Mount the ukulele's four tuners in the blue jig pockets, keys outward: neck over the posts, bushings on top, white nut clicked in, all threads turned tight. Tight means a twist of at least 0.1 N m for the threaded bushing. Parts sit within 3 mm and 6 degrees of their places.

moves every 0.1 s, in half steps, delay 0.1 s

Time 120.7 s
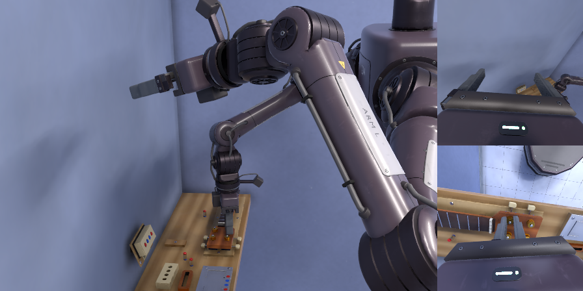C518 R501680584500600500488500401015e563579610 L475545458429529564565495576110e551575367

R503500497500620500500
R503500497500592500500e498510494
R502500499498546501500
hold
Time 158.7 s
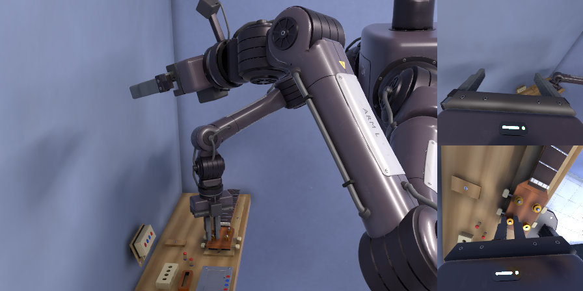C518 R489680574500600500599500512013e551581602 L475545458429529564565495576110e551575367

R502500499500618500500
R502500499500618500500
R502500499500618500500
R502500499500618500500
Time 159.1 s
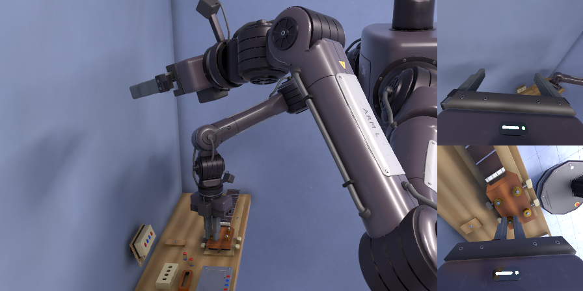C518 R489680574500600500572500430013e553585601 L475545458429529564565495576110e551575367

R502500499500618500500
R502500499498618501500
R502500499498618501500
R502500499500618500500e504514492
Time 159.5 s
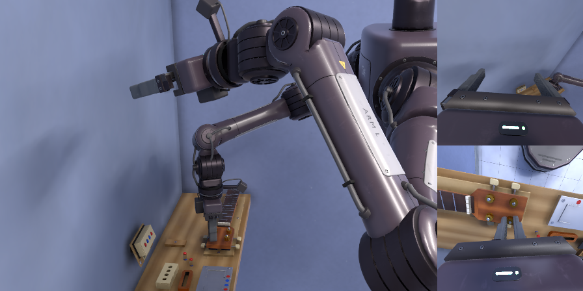C518 R489680574500600500490500400013e555589600 L475545458429529564565495576110e551575367

R502500499500610500512
R502500499500570500500
R502500499498528501500
hold
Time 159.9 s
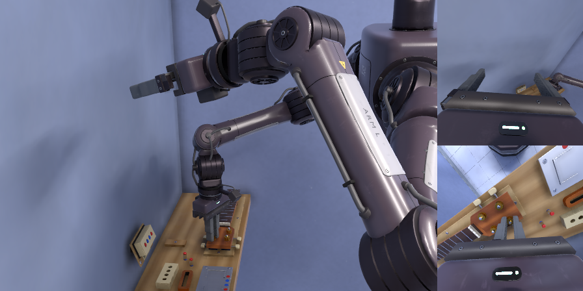C518 R489680573500600500440500420023e556591599 L475545458429529564565495576110e551575367

hold
R503496500500500500500
hold
hold
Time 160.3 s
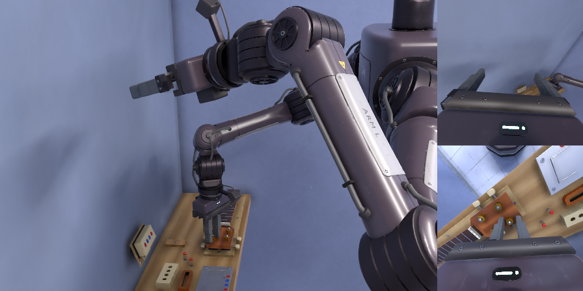C518 R489680573500600500440500420025e556591599 L475545458429529564565495576110e551575367

hold
R503500500500450500500
R503500500500400500500
R501498502500382500500
R500498500500382500500
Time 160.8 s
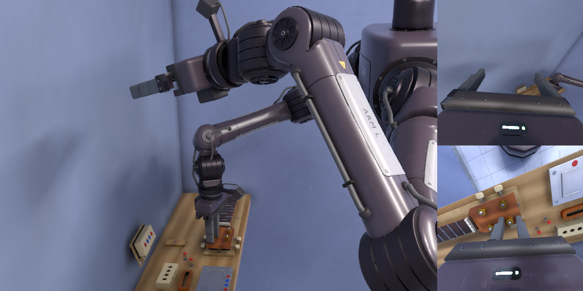C518 R489680573500600500483500401025e555589600 L475545458429529564565495576110e551575367

R503498500500382500500
R503498500500382500500e487476506
R503498500500382500500
R503498500500382500500
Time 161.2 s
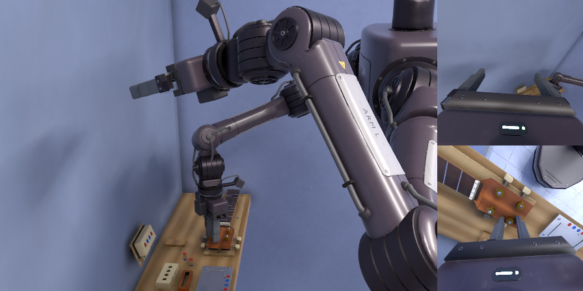C518 R489680573500600500567500425025e552584601 L475545458429529564565495576110e551575367

R502500499500382500500
R503500500500382500500
R503498500498380501500
R503498500498380501500
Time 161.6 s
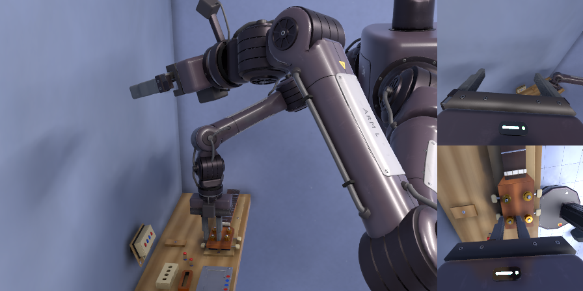C518 R489680573500600500600500505025e551580602 L475545458429529564565495576110e551575367

R503498500500382500500
R500498500500382500500e482476497
R500498500500382500500
R501498502501382502500
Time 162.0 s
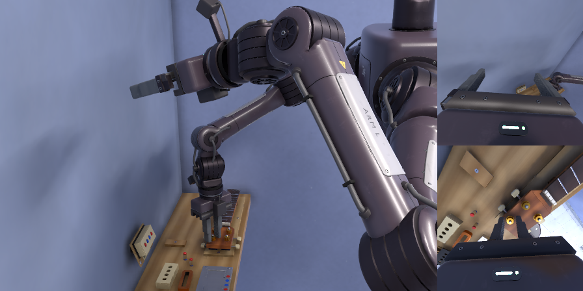C518 R489680573500600500558500581025e548576602 L475545458429529564565495576110e551575367

R503498500500382500500
R503498500500382500500
R503500500500382500500
R502500499500382500500
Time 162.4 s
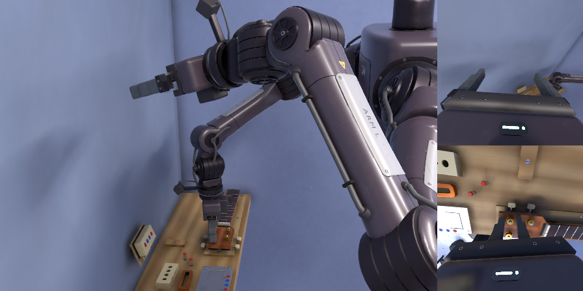C518 R489680574500600501473499596025e546572602 L475545458429529564565495576110e551575367

R502498499500380500500e482474494
R503498500500390500482
R503498500500432500500
R503498500499476498500
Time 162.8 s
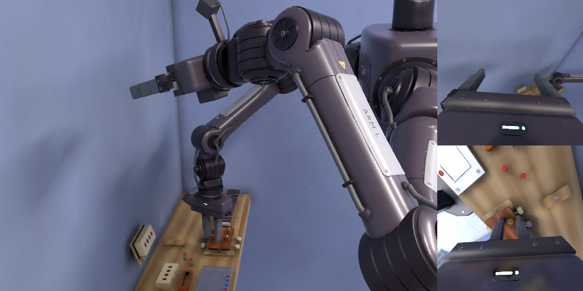C518 R489680573500600501411500545025e543567601 L475545458429529564565495576110e551575367

hold
hold
hold
R503498500500508500500
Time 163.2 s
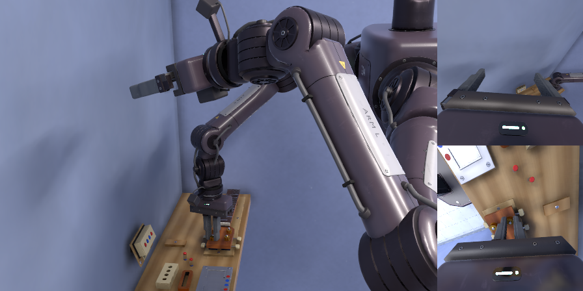C518 R489680573501600500409500541014e543567601 L475545458429529564565495576110e551575367

R503498500501550502500
R503500500501594502500
R503500500498614501500
R503500500498618501500
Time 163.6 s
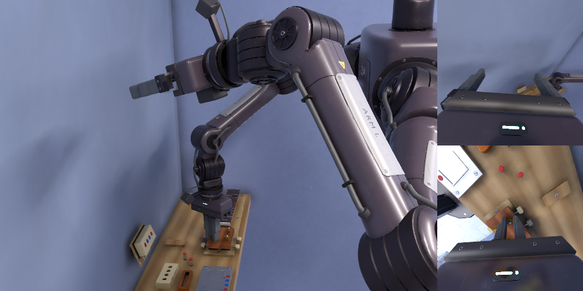C518 R489680573500600501438500578014e546571602 L475545458429529564565495576110e551575367

R503500500500618500500
R503500500500618500500
R504500499500618500500
R504500499500618500500e505516496
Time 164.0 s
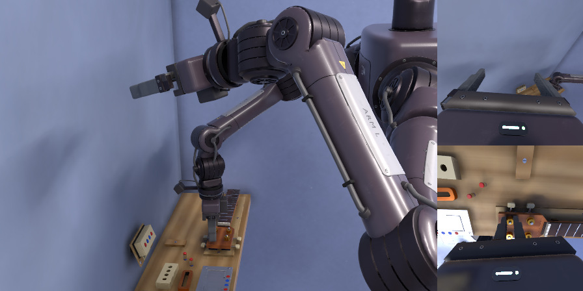C518 R489680574500600500522500597014e548576602 L475545458429529564565495576110e551575367

R503500497500618500500
R503500497500618500500
R503500497500618500500
R503500497498616501500
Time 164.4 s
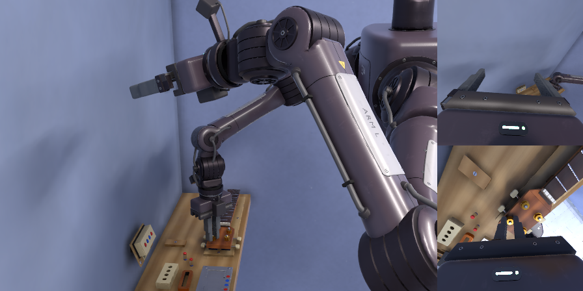C518 R489680574500600501590500544014e550580602 L475545458429529564565495576110e551575367

R503500497498616501500
R502500499499618498500
R502500499499618498500
R502500499500618500500e502514493
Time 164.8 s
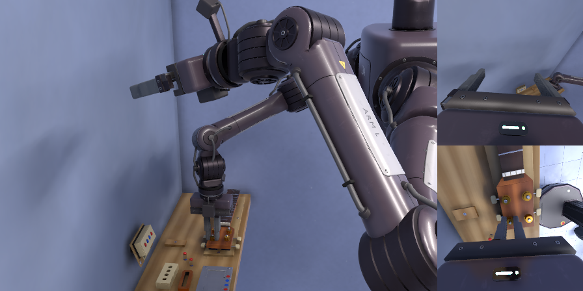C518 R489680574500600500591500458014e553584601 L475545458429529564565495576110e551575367

R503498497500618500500
R502498499498618501500
R502500499498618501500
R502498499500618500500
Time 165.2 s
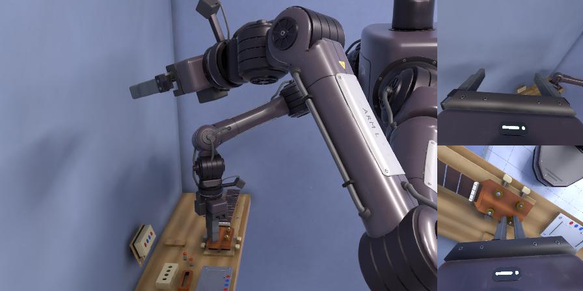C518 R489680574500600500524500403014e555588600 L475545458429529564565495576110e551575367

R502498499500618500500
R502500499500610500511
R502498499498572501500
R502498499498528501500
